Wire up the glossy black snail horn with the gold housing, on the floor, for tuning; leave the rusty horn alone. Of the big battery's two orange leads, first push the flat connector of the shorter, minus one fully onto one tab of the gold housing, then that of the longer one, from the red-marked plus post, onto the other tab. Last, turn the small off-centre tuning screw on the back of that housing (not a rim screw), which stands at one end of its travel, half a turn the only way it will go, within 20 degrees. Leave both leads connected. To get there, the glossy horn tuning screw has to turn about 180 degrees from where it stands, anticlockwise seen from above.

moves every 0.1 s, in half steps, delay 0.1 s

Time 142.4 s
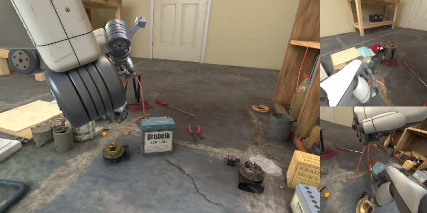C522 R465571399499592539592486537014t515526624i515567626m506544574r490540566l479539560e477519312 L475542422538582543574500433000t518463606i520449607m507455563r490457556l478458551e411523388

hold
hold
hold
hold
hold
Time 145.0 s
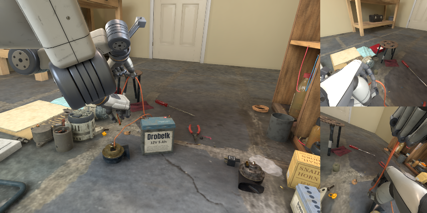C522 R464579416498595532582484554006t515531625i516562626m506544575r490540566l479539559e471519326 L475542422538582542574500433000t518463606i520449607m507455563r490457556l478458551e411523388

R497502506
R499502504
hold
hold
hold
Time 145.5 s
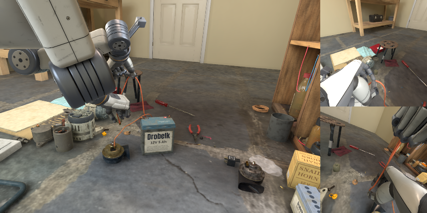C522 R463579417498595532582484554006t515531625i516562626m506544575r490540566l479539559e470519326 L475542422538582542574500433000t518463606i520449607m507455563r490457556l478458551e411523388

hold
hold
hold
R499500501503498503500
R497500503507498504500
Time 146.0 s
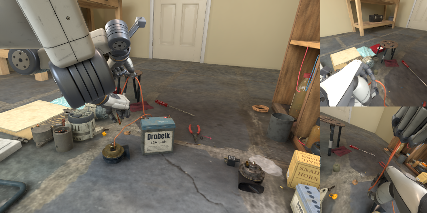C522 R463579417498595532582484555006t515531625i516562626m506544575r490540566l479539559e470519326 L475542422538582542574500433000t518463606i520449607m507455563r490457556l478458551e411523388

hold
R499500499501500501500
hold
R500500500
hold
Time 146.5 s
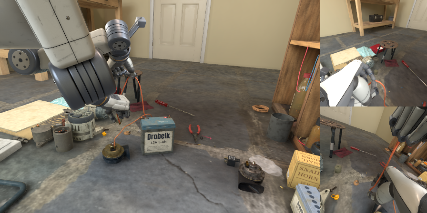C522 R463579417495594535582484555006t515531625i516562626m506544575r490540566l479539559e471519325 L475542422538582542574500433000t518463606i520449607m507455563r490457556l478458551e411523388

hold
Rt500506500i500495500
hold
Ri500494500
Rt500505500i501494500
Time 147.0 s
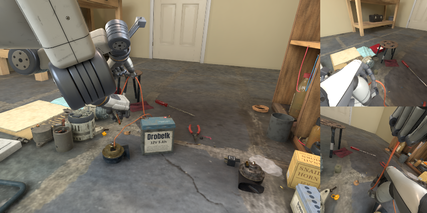C522 R463579417495594535582484555000t515536625i516558626m506544575r490540566l479539559e471519325 L475542422538582542574500433000t518463606i520449607m507455563r490457556l478458551e411523388

Rt500505500i501494500
Rt500506500
Rt500509497i501490497m500500499r500500499
Rt501511496i502488496m500500497r500500497l500500498
Rt500510496
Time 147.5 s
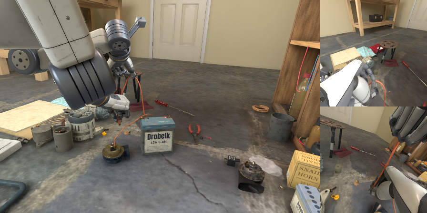C522 R463579417495594535582484555000t515539625i516554626m506544574r490540566l479539559e471519325 L475542422538582542574500433000t518463606i520449607m507455563r490457556l478458551e411523388

Rm500500497r500500497l500500498
Rm500500498r500501498l500501498
Rm500500498r500501498
hold
Rm500500498r500501498l500500499 L499504501499500501500
R502496493499494501500m500500497r500501498l500500498 L498520510494508508500
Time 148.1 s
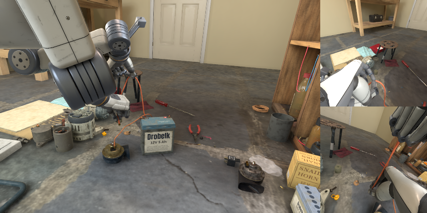C522 R463579417495594535582484555000t516538625i517552626m506544570r490541562l479540556e471519325 L475542422538582542574500433000t518463606i520449607m507455563r490457556l478458551e411523388

R502492484496488501500r500501498 L498538518488516517500
R502490482496486501500m500500498r500500498 L498546524487520521500
R503490483494486503500 L498548524487520521500
R503492483493486501500 L500548523486520520500
R502492482494486500500 L500548523486520520500
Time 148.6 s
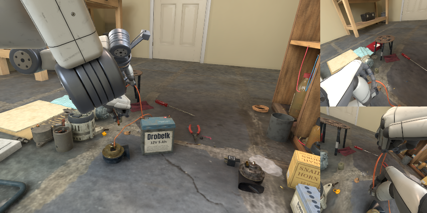C522 R463577414491595531577487563000t516538625i517552626m506544567r490542559l478540554e476518321 L474552427531590529564503423000t518463606i520449607m507455563r490457556l478458551e409523392

R502490482496488501500 L498546524487520521500e500500531
R502490482494488503500 L500546523487520521500e504500533
R502490482494486503500 L498548524487520521500e505498528
R502492482494486503500 L500548523486518520500e507496524
R503492483496486501500 L500548523486518520500e511496526
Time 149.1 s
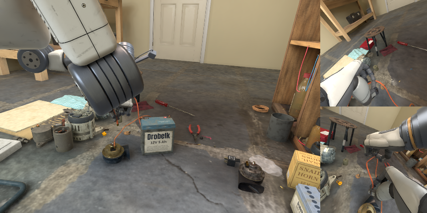C522 R463574408486596525568491573000t516538625i517552626m506544567r490541559l478540554e483517317 L474566432516598512547503412000t518463606i520449607m507455563r490457556l478458551e409522400

R502492484496488501500 L498544521487518518500
R502494490496492501500 L498526513491512511500
hold
hold
L500500500
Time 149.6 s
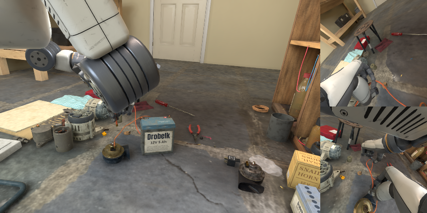C522 R464573405483597520561495579000t515538625i517552626m506544567r490541559l478540554e487514314 L473574436505600501536499407000t518463606i520449607m507455563r490457556l478458551e411522405

hold
Lt500497498i500502498m500500503r500501502l500501501
Lt500502500i499494500m500501506r500502507l501502505
Lt500506501i498489501m500503509r500502506l500501506
Lt500507501i498489501m500501508l501502507
Lm500500503r500500502
Lt500502500m500500502r500500502
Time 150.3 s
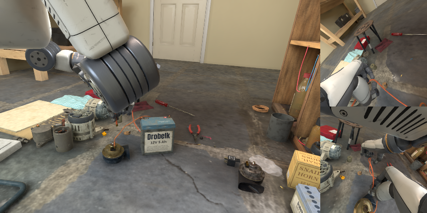C522 R464573405483597520561495579000t515538625i517552626m506544567r490541559l478540554e487514314 L473575436505600501536500407003t518467606i518440608m507458571r490459562l478460557e411522405

Lm499499502r500500502l500500501
Lr500500502
Lr500500502
hold
hold
L498484510r500500501
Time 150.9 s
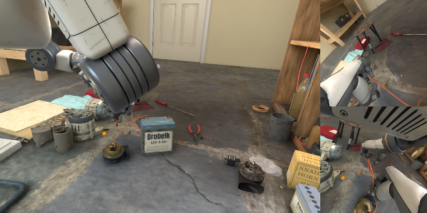C522 R464573405483597520561495579000t515538625i517552626m506544567r490541559l478540554e487514314 L473575436505600501536500407007t518469606i518437608m506456574r490460565l478461559e411522405

R499500499500498500500 L494468520501500501500
R496502487500486500500 L491464522504504501500
R493504476500474500500 L488468522507508504500
R493504470500468500500 L486476520513514507500
R492502472500468500500 L483482520518520510500
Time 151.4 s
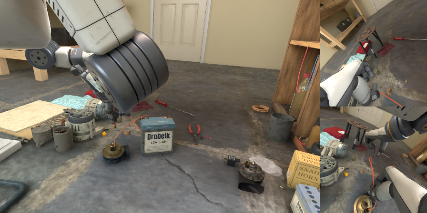C522 R463573401481597517550495586000t515538625i517552626m506544567r490541559l478540554e490513312 L471567441503600505532504405008t518469606i518437608m506456574r490460566l478461559e409521408

R493502473500468500500 L480486519521522513500
R493504473500468500500e538472494 L480486517522524514500
R495508474499470501500 L479488515524526513500
R495510477499472501500 L477488514522526512500
R497518483500476500500 L470492507520526512500
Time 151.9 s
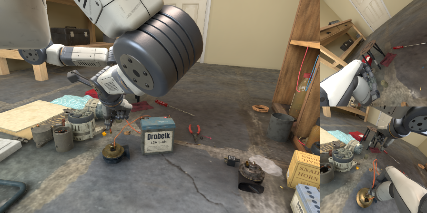C522 R461575394476597511522495597000t515538625i517552626m506544567r490541559l478540554e500506309 L465563447495596527508527404008t518469606i518437608m506456574r490460566l478461559e401518413

R502524487500478500500 L465496498520526509500e450474523
R503528492499480501500 L456502484517530506500e442468523
R506526494499484501500 L448506472513532504500
R503516497500490500500 L443508467513532504500
L441510465511534503500
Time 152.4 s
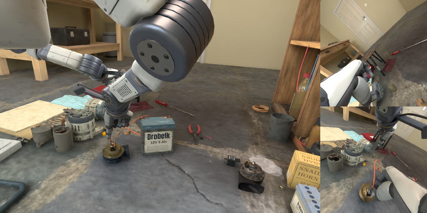C522 R461581390475597506504495600000t515538625i517552626m506544567r490541559l478540554e504502312 L453562444498590543479542412008t518469606i518437608m506456574r490460566l478461559e386511419

R500500500 L443512464511534503500
R500500500 L444514460514530503500
L453522451515518504500
L467532440520504506500
L478544426524490507500e525556417
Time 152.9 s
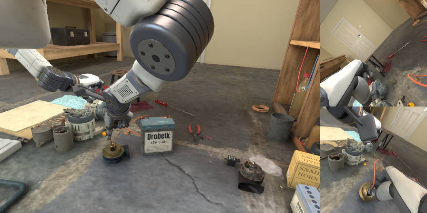C522 R461582390475597506503495600000t515538625i517552626m506544567r490541559l478540554e504502313 L439566433507583555457552426008t518469606i518437608m506456574r490460566l478461559e374502419

L488550419527482507500
L497552422524482507500e551554386
L501552429518486507500e557540395
L508554448513494507500e558528427
L515556463506504506500e557522453
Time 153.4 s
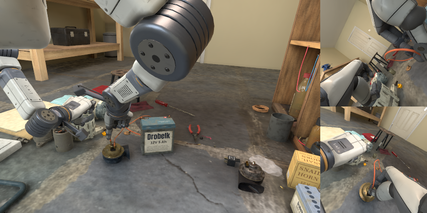C522 R461582391475597506503495600000t515538625i517552626m506544567r490541559l478540554e504502313 L436580413494570571462564434008t518469606i518437608m506456574r490460566l478461559e385516392

L516556471503508506500
L515552475501506507500
L509532486500504506500
hold
hold
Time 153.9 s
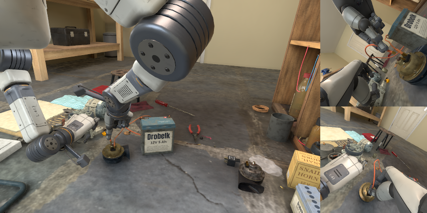C522 R461582390475597506503495600000t515538625i517552626m506544567r490541559l478540554e504502313 L440591407494567574456565438008t518469606i518437608m506456574r490460566l478461559e401521382

hold
hold
R500504500500496503500
R503506500500490508500
R503506500501488510500
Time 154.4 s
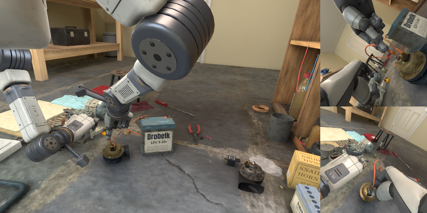C522 R461582390473596505501495600000t515538625i517552626m506544567r490541559l478540554e504502313 L440591407494568573456564437008t518469606i518437608m506456574r490460566l478461559e400521382

R504506499501488510500
R503508500498488510500
R504508501498488510500
R503506500501488510500
R506506500500488508500
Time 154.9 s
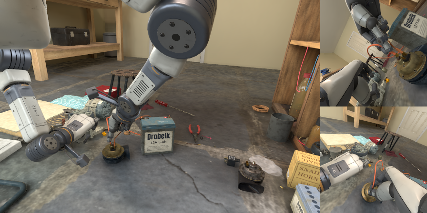C522 R461584390463593502490494599000t515538625i517552626m506544567r490541559l478540554e508496321 L440591407494568573456564437008t518469606i518437608m506456574r490460566l478461559e400521382

hold
hold
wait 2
R500502500
R500504500
R500506500
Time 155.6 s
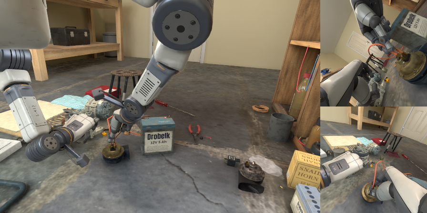C522 R462585390461592500486494599000t515538625i517552626m506544567r490541559l478540554e508494326 L440591407494568573456564437008t518469606i518437608m506456574r490460566l478461559e400521382

R500506500
hold
R501506499500500500500
hold
Rm500500501r500500501
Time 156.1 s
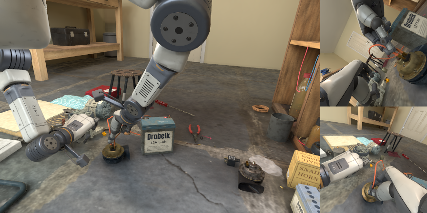C522 R462586391460592500486494599000t515539625i517552626m506544567r490541559l478540554e508494326 L440591407494568573456564437008t518469606i518437608m506456574r490460566l478461559e400520382

Rl501500501
Rm500500502
Rr500500501
R501508499l500500501
R501510499r500500501
R503510497
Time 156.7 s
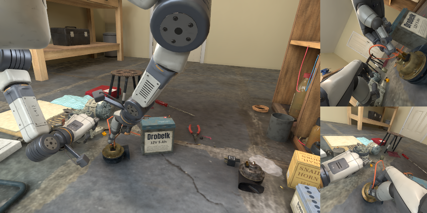C522 R462586391460592500486494599000t515538625i517552626m506544568r490541560l479540555e507495326 L440591407494568573456564437008t518469606i518437608m506456574r490460566l478461559e400521382

R503512497
R501512496
hold
hold
hold
